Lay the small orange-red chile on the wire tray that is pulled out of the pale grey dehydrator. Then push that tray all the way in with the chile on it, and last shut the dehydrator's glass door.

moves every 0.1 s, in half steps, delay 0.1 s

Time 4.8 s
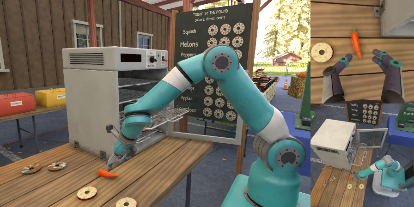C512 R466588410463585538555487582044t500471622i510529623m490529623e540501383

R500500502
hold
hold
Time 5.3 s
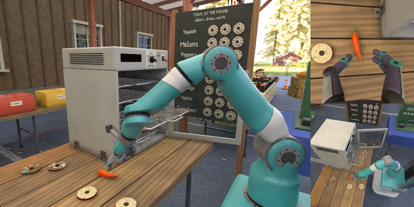C512 R465588410462585538554487583042t500472622i510528623m490528623e539502383

R466530510500486498500
R466536512500484498500t500504500i500496500m500496500
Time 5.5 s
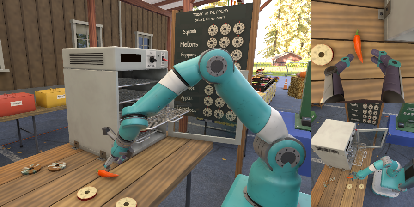C512 R461591411462585536550486586036t500475622i510525623m490525623e536505384

R470536512500486498500t500504500i500496500m500496500
R476532511498488500500t500504500i500495500m500495500
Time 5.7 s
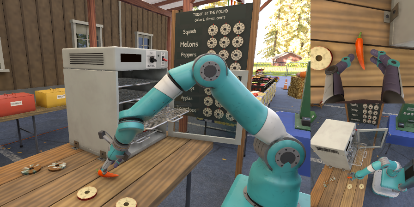C512 R458595412461586534545486588031t500477622i510523623m490523623e533508386

R483524508498492500500t500504500i500496500m500496500
R489518507500494500500t500504500i500496500m500496500
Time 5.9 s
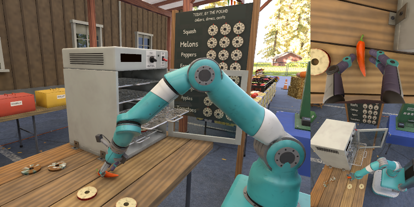C512 R456598413460586532542486590026t500479622i510520623m490520623e531510387

R496512503t500504500i500496500m500496500
Rt500504500i500496500m500496500
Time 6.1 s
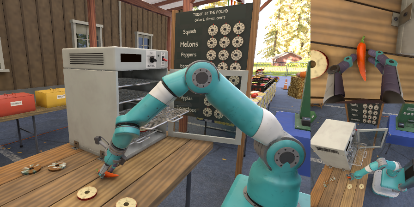C512 R455599413459586531540486590022t500482622i510518623m490518623e530511387

R500502500t500504500i500496500m500496500
Rt500504500i500496500m500496500
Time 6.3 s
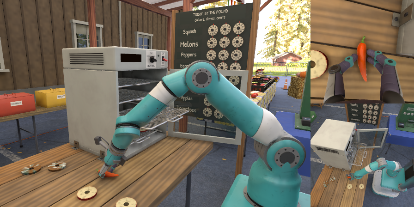C512 R455599413459586531540486590018t500484622i510516623m490516623e530511387

Rt500504500i500496500m500496500
Rt500499500i500496500m500495500
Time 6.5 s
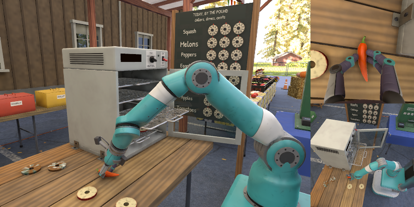C512 R455599413459586532540486590015t500485622i510514623m490515623e530511387

Ri500501500
Rt500502499i500499499m500499499
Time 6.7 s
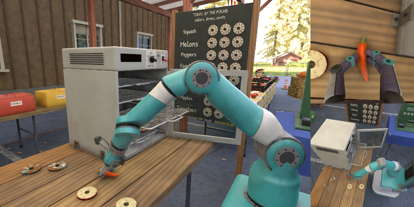C512 R455599413459586532541486590016t500484622i510514623m490515623e530511387

Rt500507498i500497499m500497499
Rt500508497i500494498m500495498
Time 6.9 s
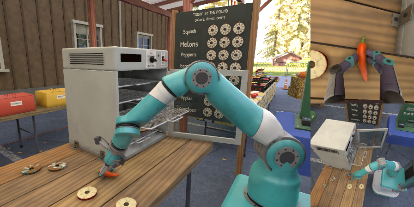C512 R455599413459586532540486590014t500486622i510514623m490515623e530511387

Rt500507498m500494498
R500500500
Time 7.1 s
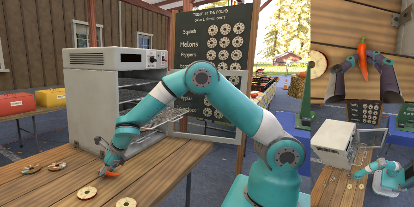C512 R455599413459586532541486590013t500487621i510513623m490515623e530511387

R502496500m500494498
R506482499500498500500t500504499m500495499
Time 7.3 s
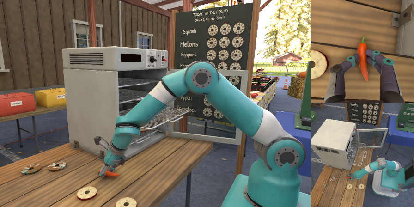C512 R455599413459586532540486590012t500487622i510513623m490514623e530511387

R510464497502498502500t500503499i500497499m500496499
R517440496504496503500m500497499
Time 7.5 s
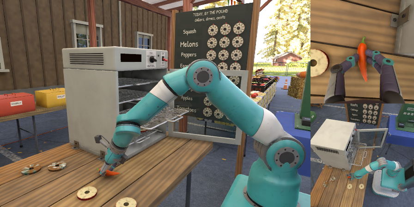C512 R456596413458585532540486591012t500486622i510513623m490513623e532508387

R525420495504494503500
R529404494504494503500t500504498
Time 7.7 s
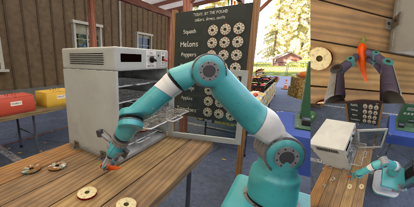C512 R459588412457584532538485591012t500487622i510512622m490513623e538503386

R531396494506494503500
R531392496506492503500t500505499i500498500m500496499
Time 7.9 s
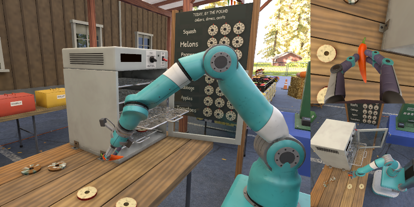C512 R462577412455583533536484592011t500487621i510511622m490514623e545498385

R532392502506492503500t500505499i500497500m500495499
R538396517504492503500t500505498i500497499
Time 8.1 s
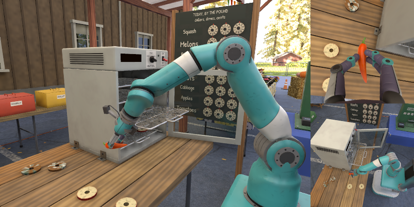C512 R465565412453582533533482593010t500488622i510511622m490514623e552494384

R544404532502490500500t500506498i500496499m500494498
R552418549500490500500
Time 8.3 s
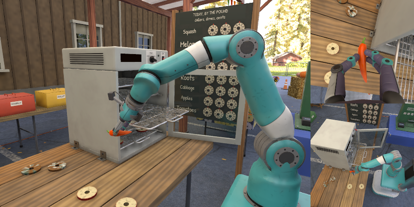C512 R470555415451581532530482594010t500488622i510511622m490514623e559491384

R556430566498488498500
R560448579498488498500t500504499i500498499m500496499
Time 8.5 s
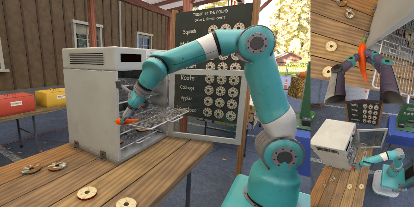C512 R476547421450582529527482595010t500488622i510511623m490513623e565489385

R561466587499488496500
R562482593499490496500
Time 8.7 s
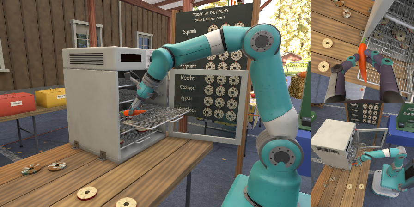C512 R482543430450582526522483596010t500487622i510511623m490514623e569488387

R562494595497490496500i500497499m500495499
R558508591497490496500
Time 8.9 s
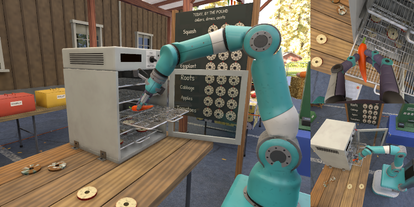C512 R489543440450583523519484597010t500488622i510511622m490513623e570488389

R554520582499490494500
R540532564499492496500
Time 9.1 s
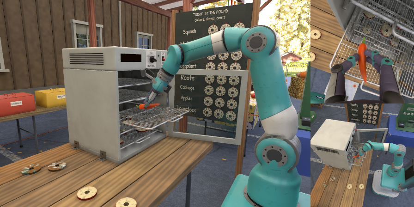C512 R494545449451585520515485598010t500487622i510511622m490513623e570489393

R528538546499494496500
R518538533500496498500
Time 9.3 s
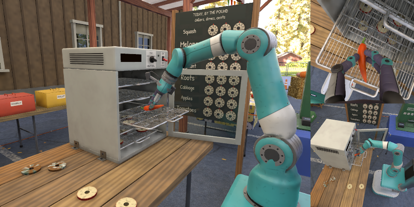C512 R497548454451585518513486598010t500487622i510511622m490513623e569489396

R513534522500496498500
R508526513
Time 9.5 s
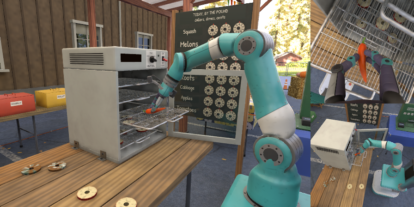C512 R499552457451585518511486598010t500487622i510511622m490513623e569490398

R505520509
R503510504
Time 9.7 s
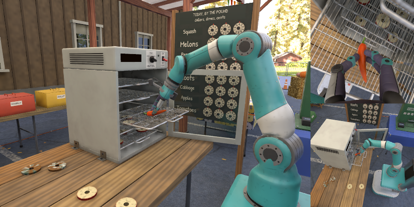C512 R499554457451586517511486598010t500487622i510511622m490513623e568490399

hold
R500500500
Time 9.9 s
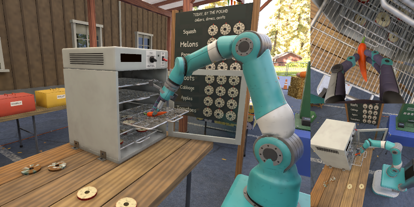C512 R500554458451586518511486598010t500487622i510511622m490513624e568490399

hold
Rt500503499i500498500m500497499
R500502500t500501500i500499500m500499500
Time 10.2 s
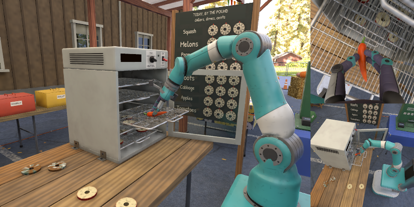C512 R500555458451586518511486598010t500487622i510511622m490513624e568490399

R500504500t500499500i500501500m500501500
Rt500498500i500502500m500502500
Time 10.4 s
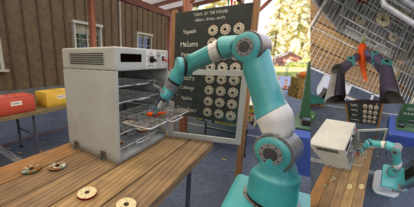C512 R500555458451586518511486598011t500487622i510511623m490514624e568490399

R498498500t500496500i500504500m500503500
R500492500t500495500i500505500m500504500
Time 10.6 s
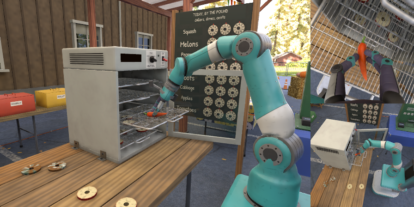C512 R500555458451586518511486598013t500486622i510512623m490515624e568490399

R500486500t500488500i500513500m500511499
R504476497t500482499i500520500m500518499
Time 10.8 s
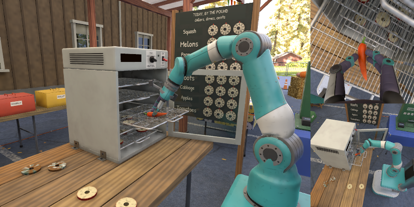C512 R500554458451586518511486598020t500482623i510515623m490518624e569490399

R511466493t500482499i500520500m500517499
R526466483497498504500t500488500
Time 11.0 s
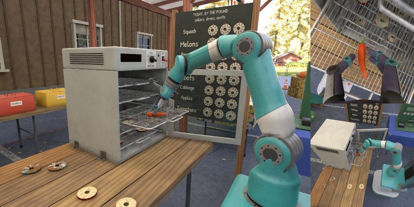C512 R500551457451586518511486598042t500471622i510527623m490528623e570490397

R544472474497498510500i500507500m500506500
R568486461494498517500
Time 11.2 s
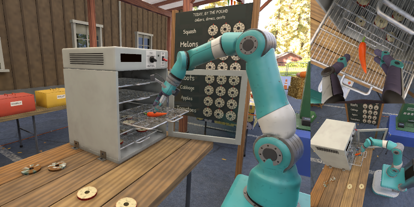C512 R503548455450585516510487599057t500464622i510535623m490535623e574488394

R585498451493498523500
R596506444493496525500
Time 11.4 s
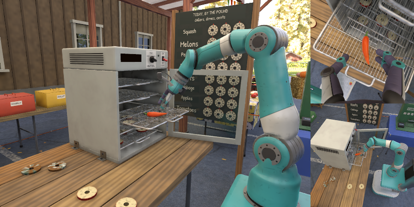C512 R511546451443581514510490599059t500463622i510536623m490536623e580486387

R597512442493496525500
R588526447493496525500
